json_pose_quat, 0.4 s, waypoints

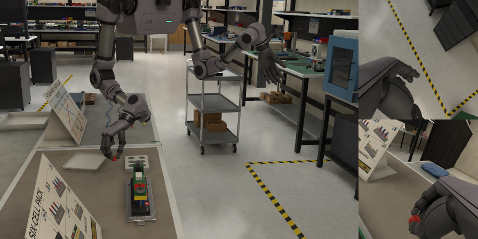R 317 -424 129, 26 -20 -95, -19 -97 15, 10, tips 15 33 124, 21 59 126, 5 59 125, -12 43 56, -28 40 51. L 526 349 388, 81 -4 -58, 45 -61 66, 96, tips 15 12 123, 26 -105 124, 5 -106 125, -16 -106 122, -40 -102 103. Base. Camera 1444 -1174 672, -69 66 -29, 69 72 2
{"right": {"position": [0.317, -0.424, 0.129], "rotation": [0.089, 0.983, -0.082, 0.139], "gripper": 0.010, "thumb": [0.015, 0.033, 0.124], "index": [0.021, 0.059, 0.126], "middle": [0.005, 0.059, 0.125], "ring": [-0.012, 0.043, 0.056], "little": [-0.028, 0.040, 0.051]}, "left": {"position": [0.526, 0.349, 0.388], "rotation": [0.218, 0.802, 0.386, 0.401], "gripper": 0.096, "thumb": [0.015, 0.012, 0.123], "index": [0.026, -0.105, 0.124], "middle": [0.005, -0.106, 0.125], "ring": [-0.016, -0.106, 0.122], "little": [-0.040, -0.102, 0.103]}, "base": [0.000, 0.000, 0.000]}

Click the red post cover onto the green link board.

{"right": {"position": [0.420, -0.439, 0.131], "rotation": [0.043, 0.996, 0.003, 0.078], "gripper": 0.000, "thumb": [0.017, 0.049, 0.119], "index": [0.020, 0.050, 0.121], "middle": [0.005, 0.053, 0.122], "ring": [-0.012, 0.042, 0.056], "little": [-0.027, 0.040, 0.051]}, "left": {"rotation": [0.216, 0.802, 0.387, 0.401]}, "base": [0.001, 0.000, 0.000]}
